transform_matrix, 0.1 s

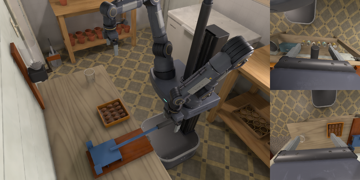R 420 -201 336, 0 0 -100, 0 100 0, 110. L 274 250 72, 2 0 -100, 0 100 0, 100. Camera 728 701 972, -31 -62 -72, -89 45 1
right matrix: -1.000 0.000 -0.003 0.420 0.000 1.000 0.000 -0.201 0.003 0.000 -1.000 0.336; gripper: 0.110
left matrix: -1.000 -0.001 0.021 0.274 -0.001 1.000 -0.002 0.250 -0.021 -0.002 -1.000 0.072; gripper: 0.100

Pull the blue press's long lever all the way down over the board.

right matrix: -1.000 0.000 -0.001 0.420 0.000 1.000 0.000 -0.201 0.001 0.000 -1.000 0.336
left matrix: -1.000 -0.001 0.018 0.274 -0.001 1.000 -0.004 0.250 -0.018 -0.004 -1.000 0.119; gripper: 0.110
